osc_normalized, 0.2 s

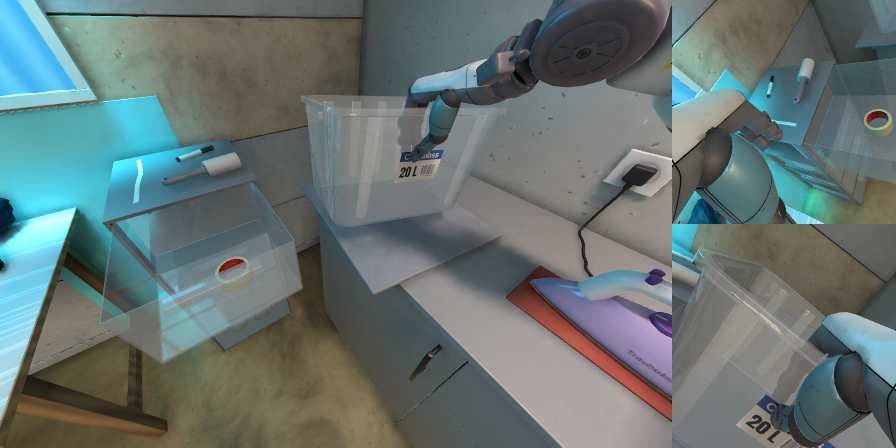R 701 -42 240, 20 16 -97, 78 57 25, 0, tips 21 47 152, 29 68 152, 3 64 152. L 290 629 362, -1 2 -100, -100 -1 1, 119, tips 22 14 152, 30 -130 154, 6 -130 154. Camera 260 17 421, 73 16 -67, 21 -98 0

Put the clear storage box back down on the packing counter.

[0.002, -0.015, -0.015, 0.012, -0.020, -0.005, 1.00, 0.000, 0.000, 0.000, 0.000, 0.000, 0.000, 0.000, 0.000, 0.000, 0.000, 0.000, 0.000, 0.000, 0.000, 0.000, -1.00, 0.000, 0.000, 0.000, 0.000, 0.000, 0.000, 0.000, 0.000, 0.000]
